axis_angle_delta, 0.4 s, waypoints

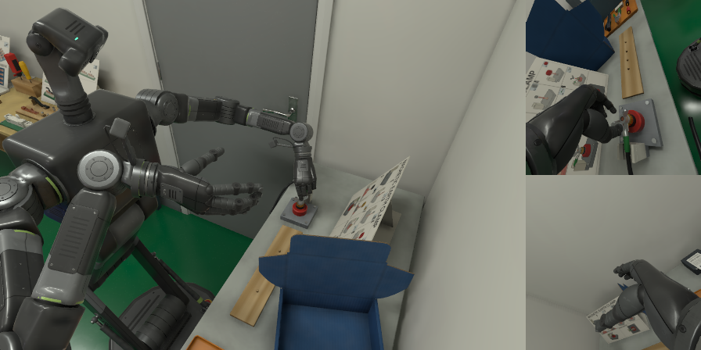R 423 -16 565, 40 90 -13, 90 -42 -14, 96, tips 15 -12 123, 21 106 124, 4 106 125, -13 107 122, -28 104 102. L 405 432 109, 12 6 -99, -40 92 1, 13, tips 14 -27 124, 15 -66 126, 6 -43 74, -10 -41 66, -22 -39 60. Base. Camera 678 -413 962, -34 67 -66, 89 45 0

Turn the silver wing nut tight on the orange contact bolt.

right thumb: 0.0 0.0 0.0
left position: 0.1 -0.2 0.8; rotation: -0.09 0.08 0.99 47.9; gripper: 1.3; thumb: 0.1 0.0 0.0; index: 0.0 0.0 0.0; middle: 0.0 0.0 0.0; little: 0.0 0.0 0.0
base: 0.0 0.0 0.0
